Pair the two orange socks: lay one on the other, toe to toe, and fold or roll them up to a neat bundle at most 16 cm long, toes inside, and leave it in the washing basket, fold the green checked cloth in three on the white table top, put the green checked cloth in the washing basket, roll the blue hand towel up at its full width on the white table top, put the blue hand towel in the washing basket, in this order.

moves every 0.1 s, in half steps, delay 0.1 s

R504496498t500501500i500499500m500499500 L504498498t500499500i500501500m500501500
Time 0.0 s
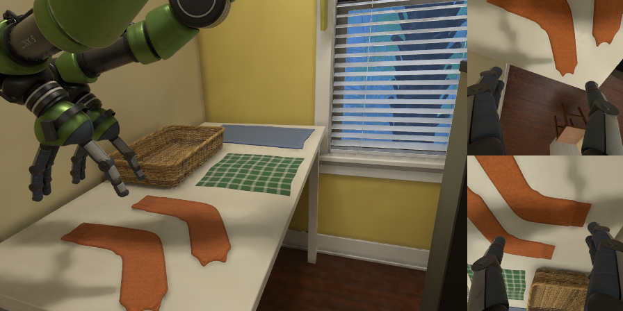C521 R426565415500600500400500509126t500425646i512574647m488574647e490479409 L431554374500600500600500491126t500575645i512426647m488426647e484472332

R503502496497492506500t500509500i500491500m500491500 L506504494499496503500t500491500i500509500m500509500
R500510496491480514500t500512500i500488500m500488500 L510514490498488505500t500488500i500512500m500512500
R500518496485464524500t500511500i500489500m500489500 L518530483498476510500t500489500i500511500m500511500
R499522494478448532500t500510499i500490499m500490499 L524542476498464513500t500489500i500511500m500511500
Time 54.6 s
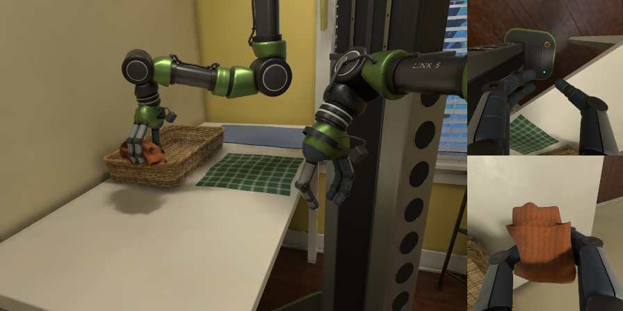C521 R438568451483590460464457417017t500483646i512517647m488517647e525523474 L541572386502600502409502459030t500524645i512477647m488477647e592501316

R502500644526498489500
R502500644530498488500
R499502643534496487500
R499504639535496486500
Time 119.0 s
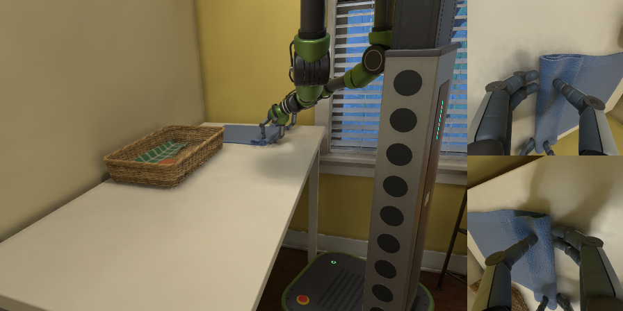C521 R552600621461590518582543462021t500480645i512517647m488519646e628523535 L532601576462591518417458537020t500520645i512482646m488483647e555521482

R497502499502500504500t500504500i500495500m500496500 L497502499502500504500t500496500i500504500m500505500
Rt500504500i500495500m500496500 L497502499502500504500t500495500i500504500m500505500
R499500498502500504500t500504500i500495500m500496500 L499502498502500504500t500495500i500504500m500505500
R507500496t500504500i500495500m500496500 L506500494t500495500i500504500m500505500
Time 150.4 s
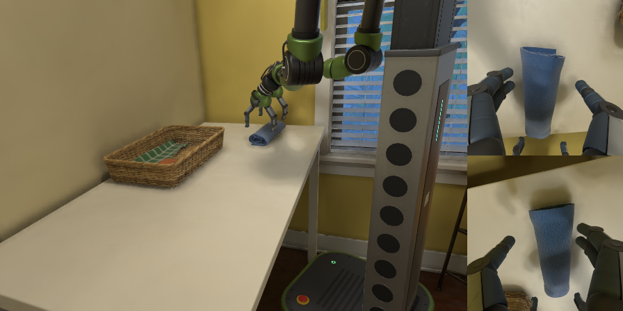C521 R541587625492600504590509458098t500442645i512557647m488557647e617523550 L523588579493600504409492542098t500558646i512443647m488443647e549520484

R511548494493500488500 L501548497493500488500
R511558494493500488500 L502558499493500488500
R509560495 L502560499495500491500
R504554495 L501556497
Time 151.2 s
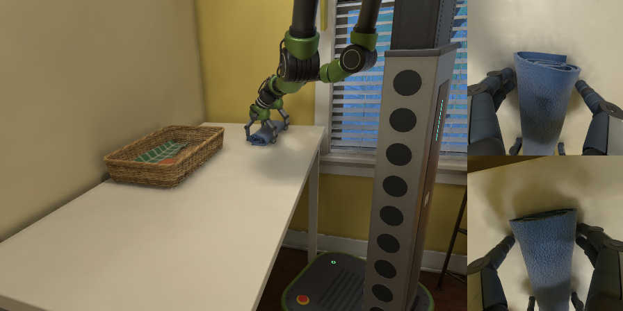C521 R543602624499600500591501458098t500442645i512557647m488557647e614523554 L524602579500600500409500542099t500558646i512442647m488443647e548518491

hold
Li500501500
hold
Ri500499500
Rt500509500i500491500m500491500 Lt500492500i500508500m500508500
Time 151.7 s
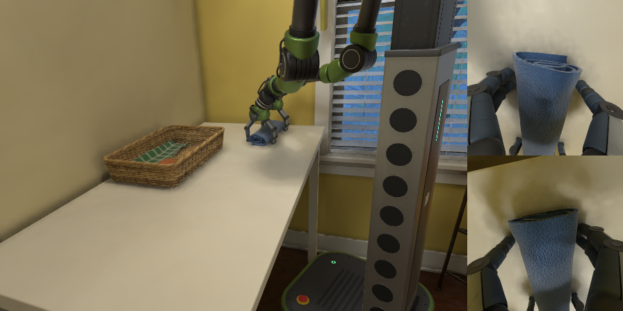C521 R543602624500600500591500458098t500442645i512558647m488558647e614522554 L524603579501600500409501542099t500558646i512442647m488443647e548518491

R501500497500500500500t500513500i500488500m500488500 Lt500488500i500512500m500512500
Rt500513500i500488500m500488500 Lt500488500i500512500m500512500
Rt500512500i500487500m500487500 Lt500488500i500513500m500513500
Rt500512500i500487500m500487500 Lt500488500i500513500m500513500
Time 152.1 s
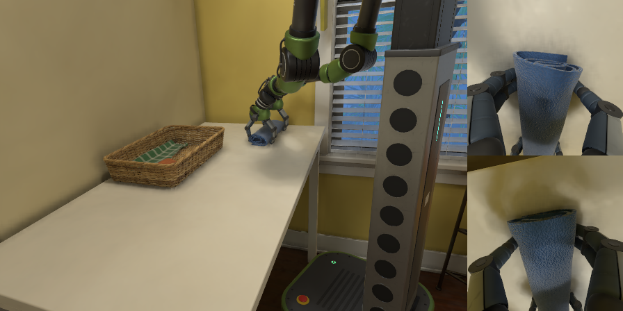C521 R543602624500600500591500458073t500456645i512546646m488547646e614522554 L524602580500600500409500542077t500547645i512452646m488453646e548518491

Rt500512500i500488500m500487500 Lt500488500i500513500m500513500
Rt500512500i500488500m500488500 Lt500488500i500512500m500512500
Rt500512500i500488500m500488500 Lt500488500i500512500m500512500
Rt500511500i500488500m500488500 Lt500488500i500512500m500512500
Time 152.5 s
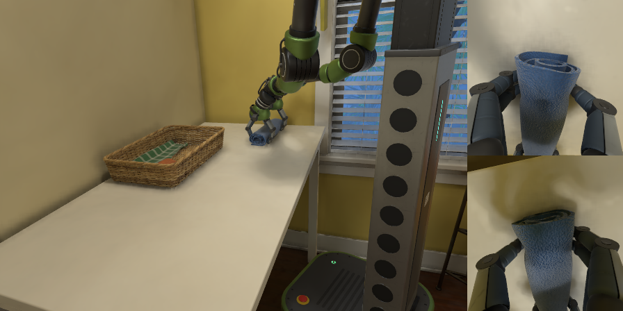C521 R543602624500600500591500458047t500469646i512533646m488533646e614522554 L524602580500600500409500542052t500535646i512465646m488466646e548518491

Rt500505500i500489500m500489500 Lt500488500i500512500m500512500
Rt500505500i500495500m500495500 Lt500497499i500501500m500501500
Ri500495500m500495500 Lt500493498i500504499m500504499
Rt500504499i500498500m500498500 Lt500489497i500507498m500508498
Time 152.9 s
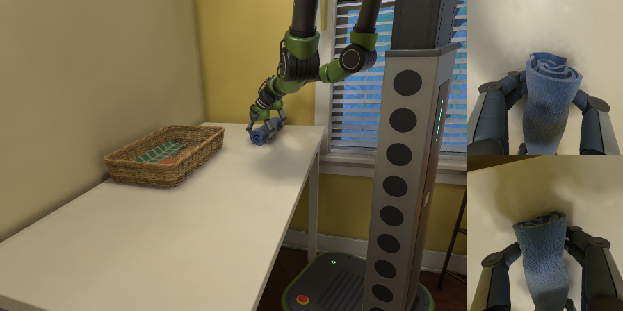C521 R543602624499600500591501458034t500474646i512526647m488526647e614522554 L524602580500600501409500542036t500527645i512473646m488474646e548518491

Rt500508498i500494499m500494499 Lt500488498i500508499
Rt500512496i500491498m500491498 Lt500492498
Lt500494498i500506499m500506499
R500500500t500508498i500493498m500493498 Lt500494498i500506499m500507499
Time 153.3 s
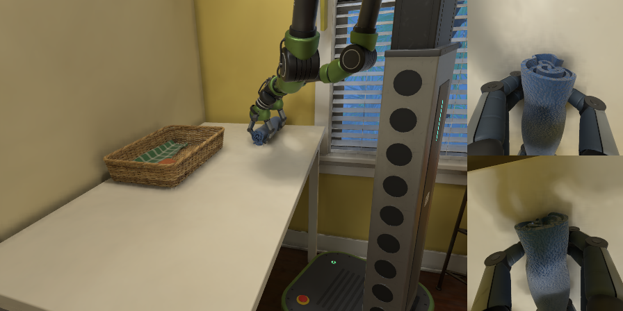C521 R543602624500600500591500458021t500483643i512520646m488521646e614522554 L524603580500600500409500542023t500519643i512478645m488479645e548518491

Rt500503500i500497499m500496499
Rt500501501i500499500m500497500 Li500505499
Rt500500501m500498500 L500500496t500495499
Ri500500501 Lt500496500i500504500
Rt500500501m500499500 Lt500497500i500503500m500505500
R501498497 Lt500497500
Lt500498500i500502500m500504500
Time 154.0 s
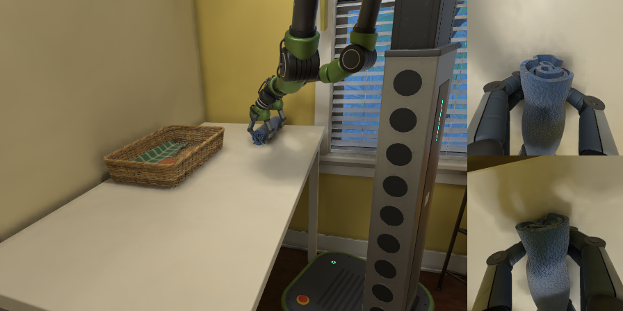C521 R543602624500600500591500458022t500481645i512520647m488521646e614522554 L524602580500600500409500542022t500519644i512480646m488479646e548518491

Lt500499500i500501500m500503500
L500500496m500502500
Lt500500501i500501500
R500498500 Li500500501m500501500
L500500496500500500500
Li500501500
Lm500502500
hold
hold
R501498497 L500500496
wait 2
R499486498 L500490496
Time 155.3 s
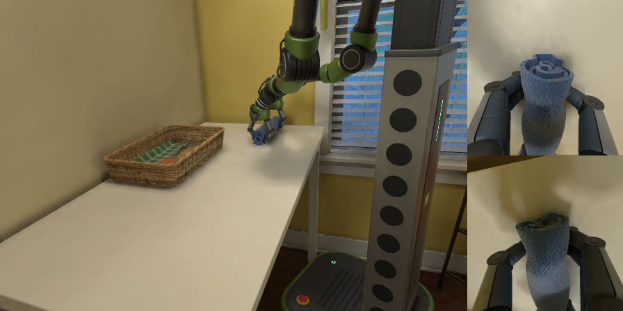C521 R543602624500600500591500458023t500481646i512520647m488521646e614523554 L524602579500600501409500542024t500520646i512479647m488479647e548518490

R501468497502500504500 L500472496502500504500
R497444499503500505500 L496446497503500505500
R495422498505500509500t500501500 L493422499505500509500
R479412500505500509500 L478412501506500511500
